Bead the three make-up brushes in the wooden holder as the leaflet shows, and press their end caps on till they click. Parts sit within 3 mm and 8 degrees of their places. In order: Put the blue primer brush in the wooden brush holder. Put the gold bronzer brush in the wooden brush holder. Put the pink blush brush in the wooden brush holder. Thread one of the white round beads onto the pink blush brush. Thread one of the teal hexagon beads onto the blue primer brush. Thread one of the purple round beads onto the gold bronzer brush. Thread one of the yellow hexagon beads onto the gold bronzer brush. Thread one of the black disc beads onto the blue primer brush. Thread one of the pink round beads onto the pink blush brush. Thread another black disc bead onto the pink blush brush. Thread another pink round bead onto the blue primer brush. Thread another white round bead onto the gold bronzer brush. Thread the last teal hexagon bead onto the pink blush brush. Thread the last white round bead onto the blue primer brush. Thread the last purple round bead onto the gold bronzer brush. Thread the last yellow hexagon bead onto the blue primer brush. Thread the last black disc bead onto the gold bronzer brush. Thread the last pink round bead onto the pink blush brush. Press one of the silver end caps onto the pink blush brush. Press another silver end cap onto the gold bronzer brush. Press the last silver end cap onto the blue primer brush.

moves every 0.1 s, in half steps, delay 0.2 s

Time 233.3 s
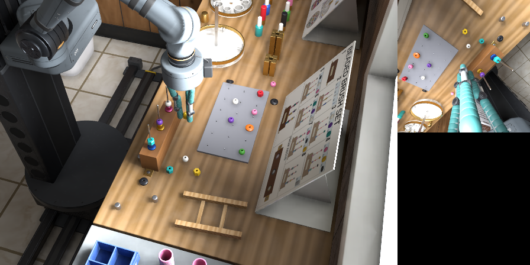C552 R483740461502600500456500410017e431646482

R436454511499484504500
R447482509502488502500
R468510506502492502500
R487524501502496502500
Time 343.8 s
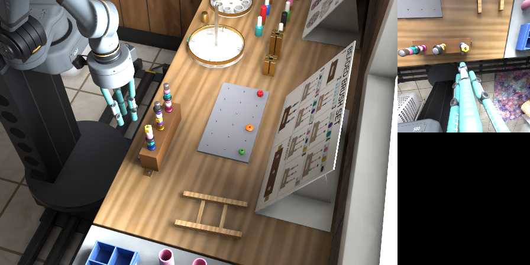C552 R447738452507600494543492410027e398638485

R497536493498462500500
R499538494498464500500
R501538496496464499500e507516485
R503538496496462499500
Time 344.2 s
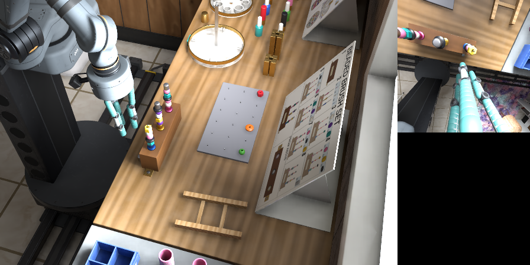C552 R447747451509600495567491426027e400640481

R503540496498462500500
R503542496498464500500
R503542496498464500500
R503540496498462500500
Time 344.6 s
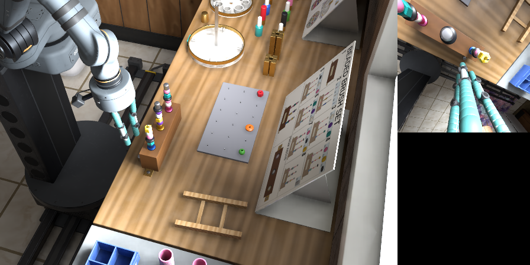C552 R448756450510599496585490449027e403643478

R507542497498464500500
R509542496498478498500
R507540497
R502524498
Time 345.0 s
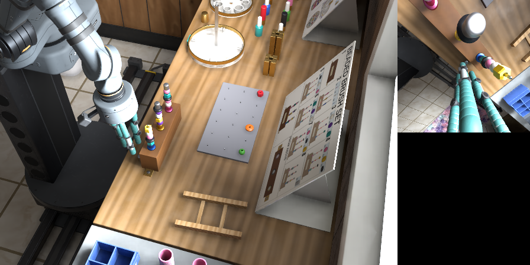C552 R449765450511599497595489471027e408648474

hold
hold
hold
R500500500
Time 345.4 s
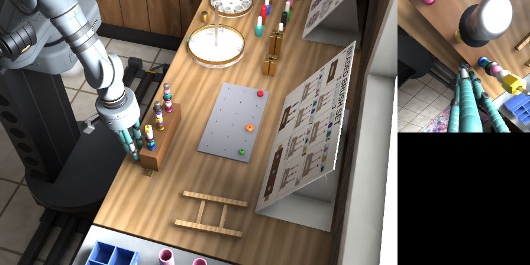C552 R449768449511599497595488471027e410649473

R502504500
R502510500
R502512500
R502512500
R502510498
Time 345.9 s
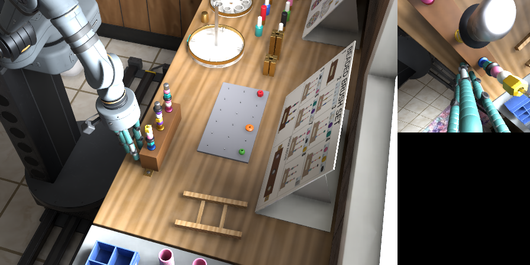C552 R449770449511599497595488470027e411650472

R502510498
R502510500
R502512500
R502512500
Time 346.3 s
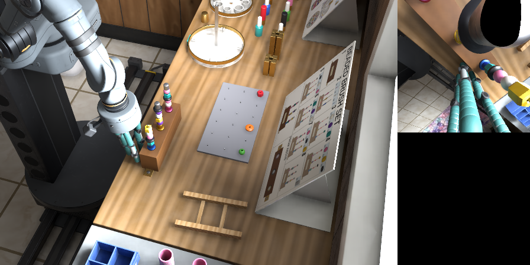C552 R450772449511599497595488471027e412652471

R502510500
R500508500
R500506500
hold
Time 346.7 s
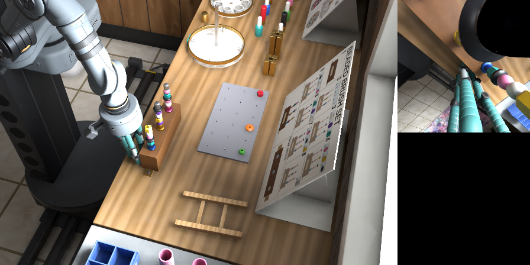C552 R450774449511599497595488470027e414653471

hold
R500500500500500500488
hold
hold
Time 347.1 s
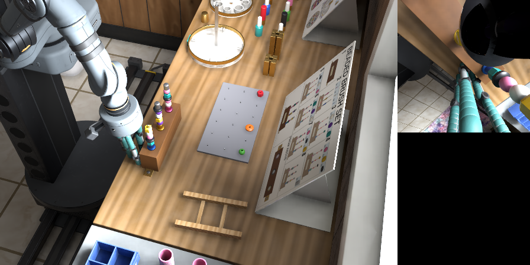C552 R450775449511599497595488470026e414653470

hold
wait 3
R500498500500500500505
hold
R500500500
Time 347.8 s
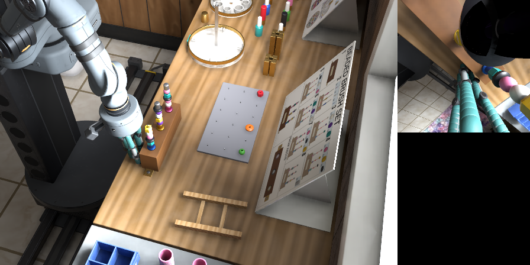C552 R450775449511599497595488470019e414653470

hold
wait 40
R498486500
R498468500
R498444502
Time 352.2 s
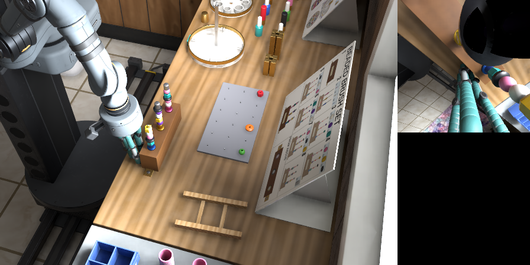C552 R450774449511599497595488470019e413652471

R498422502
R500408500
R502400500
R504400499
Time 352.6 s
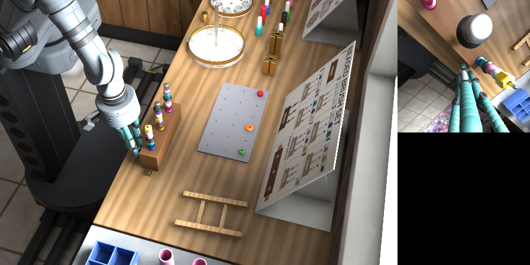C552 R450760449512599497595488471019e405645476

R509400498
R521408496
R536418493
R540448492
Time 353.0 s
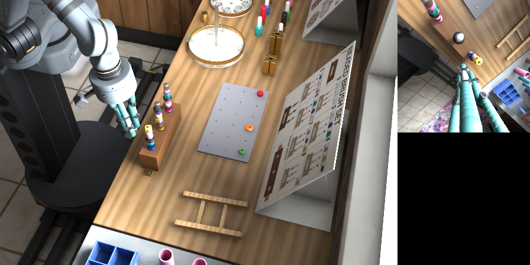C552 R451738449512599497595488470019e399639482

R539480492
R526508493
R513522499
R502520500
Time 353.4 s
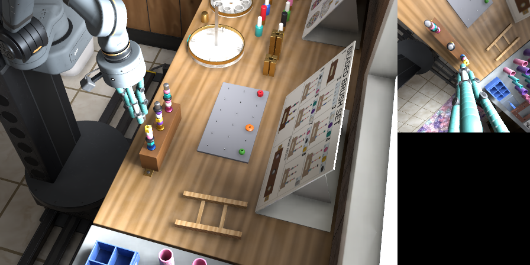C552 R459729447511599497595489470019e405640481

hold
hold
hold
hold
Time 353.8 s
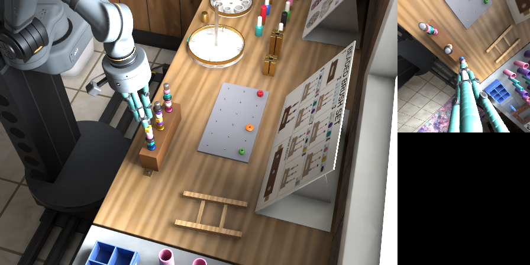C552 R460733447511599497595488470019e405640480

R500504500
R500508500
R500512500
R500512498
R500512500
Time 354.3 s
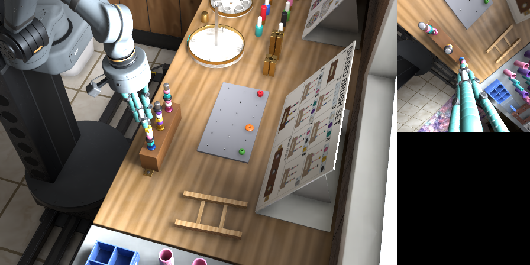C552 R460734447511599497595489470019e405640480

R500510500
R500510500500500500490
R500510500
R498512500
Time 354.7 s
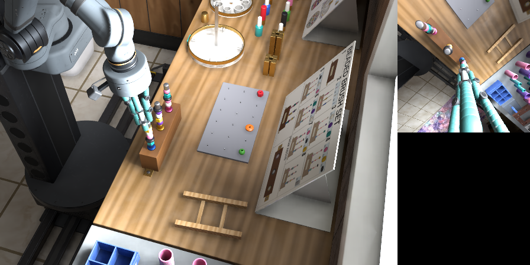C552 R460736447511599497595488470019e406641479

hold
R500510500
R500504500
R500500500500500502510
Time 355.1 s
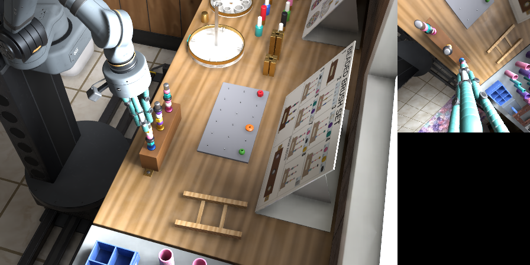C552 R460737447512599497595488470018e406641479

hold
hold
hold
R500498500
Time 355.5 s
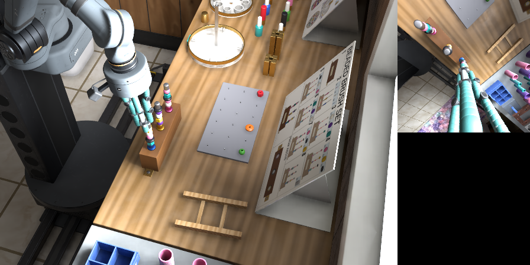C552 R460737447511599497595488470028e406641480

hold
hold
hold
R500482500500500500522
R500462500
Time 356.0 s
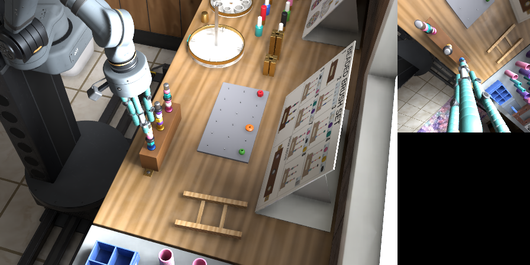C552 R460736447511599497595488470028e406641480

R503436496
R511420488
R526420475e519508486
R538432463
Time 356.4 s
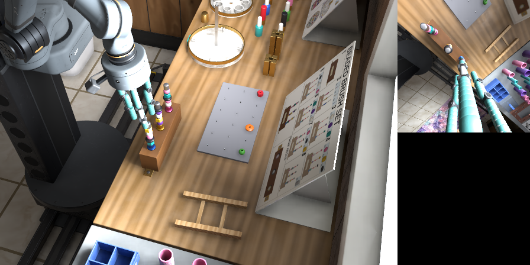C552 R461723446512599497595488470050e405639481

R534452466
R523470476
R511486488500500500500
R503496495
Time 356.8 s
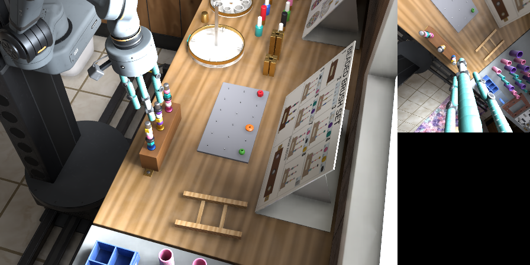C552 R467712440511599497595489470050e412642477

hold
hold
hold
hold
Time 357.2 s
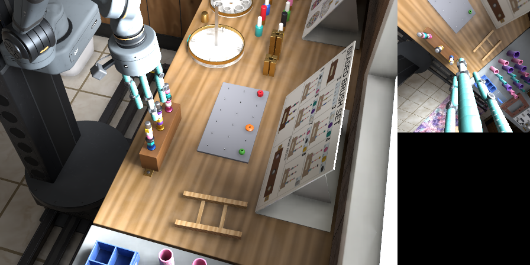C552 R468711439511599497595488470050e412642476

hold
hold
hold
hold
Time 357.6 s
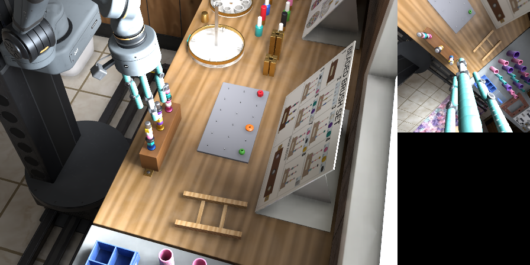C552 R468711439511599497595488470050e412642476

hold
hold
hold
hold
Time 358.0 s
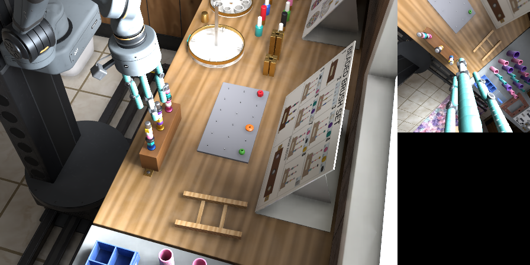C552 R468711439511599497595488470050e412642476

done
